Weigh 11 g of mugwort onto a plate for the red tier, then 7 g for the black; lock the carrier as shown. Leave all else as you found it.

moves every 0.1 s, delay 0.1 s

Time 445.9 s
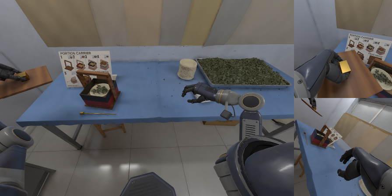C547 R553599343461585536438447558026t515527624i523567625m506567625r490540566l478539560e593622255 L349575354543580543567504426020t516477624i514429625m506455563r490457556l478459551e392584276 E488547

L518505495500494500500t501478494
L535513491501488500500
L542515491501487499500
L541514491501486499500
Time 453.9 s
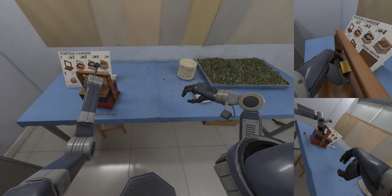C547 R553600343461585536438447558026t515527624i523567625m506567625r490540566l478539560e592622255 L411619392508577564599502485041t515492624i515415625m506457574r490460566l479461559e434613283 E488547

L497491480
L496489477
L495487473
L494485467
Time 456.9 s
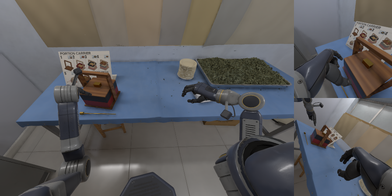C547 R553599343461585536438447558026t515527624i523567625m506567625r490540566l478539560e592622256 L405607360512581558594509468048t515497624i515412623m506457574r490460566l478461560e430624266 E488547

L496506495496515508500t501490485i501510489
L496507495496516508500t501489488i501510496
L496507495496516508500t501488494i501510499
L496506495496516508500i502511500
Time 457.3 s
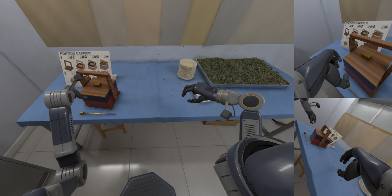C547 R553599343461585536438447558026t515527624i523567625m506567625r490540566l478539560e592622256 L403610358514586549582517446028t516484609i516426608m506457574r490460566l478461560e427626262 E488547

L496506495495515508500t501490500i501505500
L496506495495515508500i501504500
L496506495496516508500t500499500i500501499
L496506495496516508500t500503499i501506498m500500499r500500499l501500499
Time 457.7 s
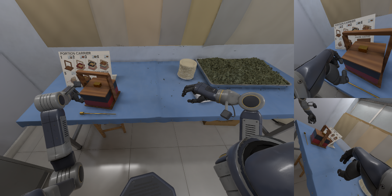C547 R553599343461585536438447558026t515527624i523567625m506567625r490540566l478539560e592622256 L402613356514591539564522427010t517472607i518435608m506457574r490460566l478461560e424626260 E488547

L497507495496516508500t500502499i500501500m500500501r500500501l501500500
L497507495496515508500t500498499i500502500m500499500r499500500
L496506495496515508500t501491497i501506497m500500498r500500498l500499498
L496506495496516508500t500499500i499499500m500499500r500499500l500499500
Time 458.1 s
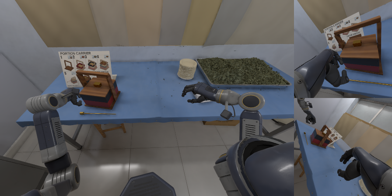C547 R553599343461585536438447558026t515527624i523567625m506567625r490540566l478539560e592622256 L400617353510595530542523412010t517473606i518438607m506457574r490460566l479461559e421626259 E488547

L497507495496516508500t500500501i499497501m500500501r500500501l500500501
L498508495496516508500i499495502
L497509496496515508500t500500501
L498513498496512507500e492497497
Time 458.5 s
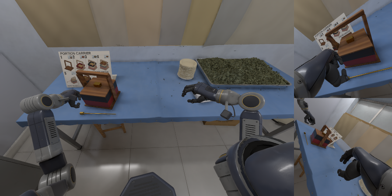C547 R553599343461585536438447558026t515527624i523567625m506567625r490540566l478539560e592622256 L398620351504597522516521403008t517470606i518437607m506456574r490460566l479461560e418624258 E488547

L498518499497509505500
L499523501499505502500
L500527502
L500529504500500500500
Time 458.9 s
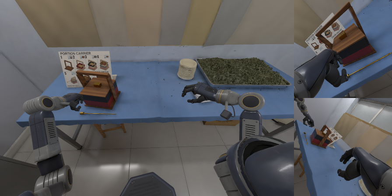C547 R553600343461585536438447558026t515527624i523567625m506567625r490540566l478539560e592622256 L397628351500599517500517401008t517470606i518437607m506456574r490460566l479461560e417625256 E488547

L500531505
L500532505
L500530504
L500518502
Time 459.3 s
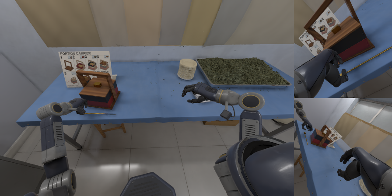C547 R553600343461585536438447558026t515527624i523567625m506567625r490540566l478539560e592622256 L397642354500599517500517401008t517470606i518437607m506456574r490460566l479461560e420627253 E488547

hold
hold
hold
hold
L499507503500501500500
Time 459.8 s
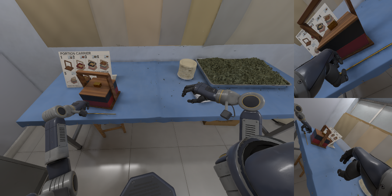C547 R553600343461585536438447558026t515527624i523567625m506567625r490540566l478539560e592622256 L397647354500599517500517401008t517470606i518437607m506456574r490460566l479461560e421628253 E488547

L499515506
L500518508
L500517507
L500513504501500500500
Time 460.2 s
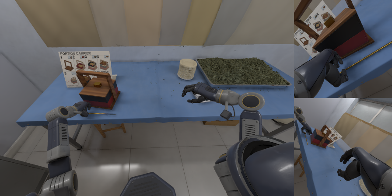C547 R553600343461585536438447558026t515527624i523567625m506567625r490540566l478539560e592622256 L397653357500599517499517401008t517470606i518437607m506456574r490460566l479461560e422628254 E488547

L500510501
L500510500
L500509500
hold
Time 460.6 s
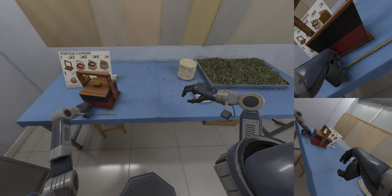C547 R553600343461585536438447558026t515527624i523567625m506567625r490540566l478539560e592622256 L397658358500598517499517402008t517470606i518437607m506456574r490460566l479461560e422628254 E488547

L500503499
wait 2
Lt500496501i500505501
hold
Li501505500
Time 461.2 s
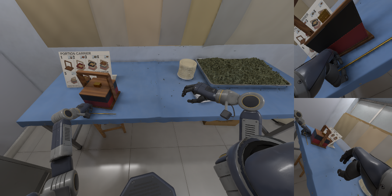C547 R553600343461585536438447558026t515527624i523567625m506567625r490540566l478539560e592622256 L397659359500598517499517402007t517469606i518437608m506456574r490460566l479461560e422628254 E488547

Lt500497500i501506499
Li501506499
Lt500498500i500505500
Lt500502500i499500500
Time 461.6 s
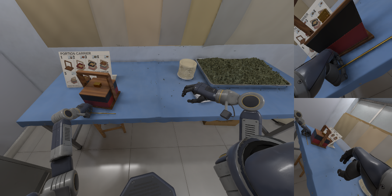C547 R553600343461585536438447558026t515527624i523567625m506567625r490540566l478539560e592622256 L397659359500598517499517402000t517465606i519445608m506456574r490460566l479461560e422628254 E488547

Lt501499499i501502498m500500499r500500499l500500499
Lt501495498i501506496m500500497r500500497l500500497
Lt502493497i502508495l501500497
Lm500500497r500500497
Lt501492497i501508496m500500497r500500497l501499497
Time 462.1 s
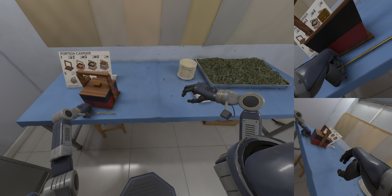C547 R553600343461585536438447558026t515527624i523567625m506567625r490540566l478539560e592622256 L397659359500598517499517402000t518463605i520447607m506456571r490460564l479461557e422628254 E488547

Lm500500497
Lm500500497r500500497l500500498
Lm500500497r500499497l500500498
hold
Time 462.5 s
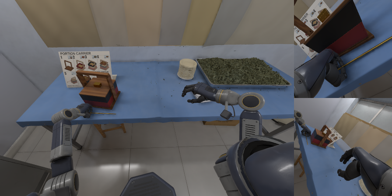C547 R553600343461585536438447558026t515527624i523567625m506567625r490540566l478539560e592622256 L397659359500598517499517402000t517463605i519448607m507456568r490460560l479460554e422628254 E488547

Lm500500497r500499497l500499498
L500499499
L500495498
L500491498m500499498r500499499l500499499
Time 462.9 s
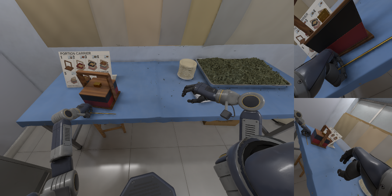C547 R553600343461585536438447558026t515527624i523567625m506567625r490540566l478539560e592622256 L397659358500598517499517402000t517463605i519448607m507456564r490459557l478459552e422628254 E488547

L500490498
L500488497
L500487496r499499499
L499485496
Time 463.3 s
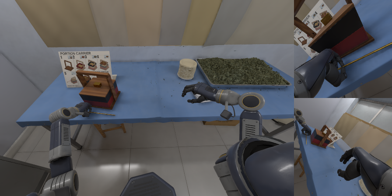C547 R553599343461585536438447558026t515527624i523567625m506567625r490540566l478539560e592622256 L397655358500598517499517402000t517463605i519448607m507455563r490458557l478458551e422628253 E488547

L500482496
L500479495
L500477494
L500474493
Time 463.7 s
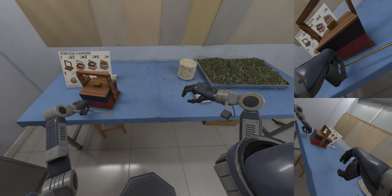C547 R553600343461585536438447558026t515527624i523567625m506567625r490540566l478539560e592622256 L397647356500598518499518402000t517463605i519448607m507455563r489457556l478458551e421627254 E488547

L500472492
L500469491
L500467490
L500465489
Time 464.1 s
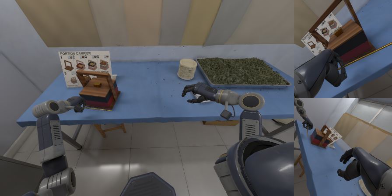C547 R553600343461585536438447558026t515527624i523567625m506567625r490540566l478539560e592622256 L397634352500598518499518402000t517463605i519448607m507455563r489457556l478458551e419626255 E488547

L499463489
L499462488e485489508
L500461488
L500470490
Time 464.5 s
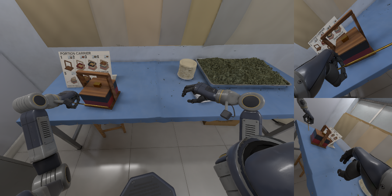C547 R553600343461585536438447558026t515527624i523567625m506567625r490540566l478539560e592622256 L397618348500598518499518402000t517463605i519448607m507455563r489457556l478458551e415623258 E488547

L500486495
hold
hold
hold
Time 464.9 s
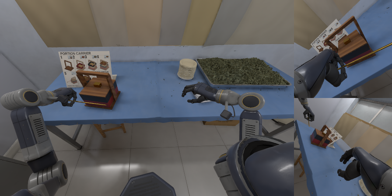C547 R553600343461585536438447558026t515527624i523567625m506567625r490540566l478539560e592622256 L397612346500598517499517402000t517463605i519448607m507455563r489457556l478458551e412620260 E488547

hold
B501502499
B502508498
B505517495
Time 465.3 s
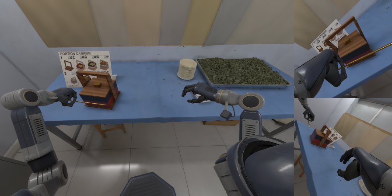C547 R553600343461585536438447558026t515527624i523567625m506567625r490540566l478539560e592622256 L397612346500598517499517402000t517463605i519448607m507455563r489457556l478458551e412620260 E488547

B508526492
B510535490
B512542488
B515548486
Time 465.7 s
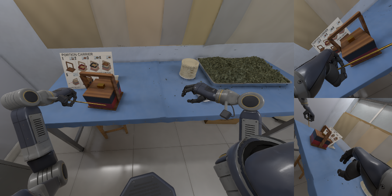C547 R552600343461585536438447558026t515527624i523567625m506567625r490540566l478539560e594622256 L397612346500598517499517402000t517463605i519448607m507455563r489457556l478458551e413620259 E488547

B517554484
B518558483
B519561482
B519563482
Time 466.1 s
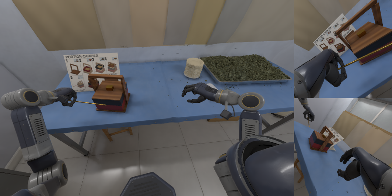C547 R553600343461585536438447558026t515527624i523567625m506567625r490540566l478539560e595622256 L397612346500598517499517402000t517463605i519448607m507455563r489457556l478458551e415620259 E488547

B519564481
B519563481
B519562482
B518559483
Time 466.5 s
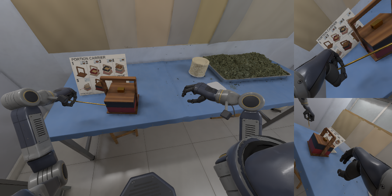C547 R553599343461585536438447558026t515527624i523567625m506567625r490540566l478539560e596622256 L397612346500598517499517402000t517463605i519448607m507455563r489457556l478458551e415620259 E488547

B517554484
B515548486
B513542488
B511535490
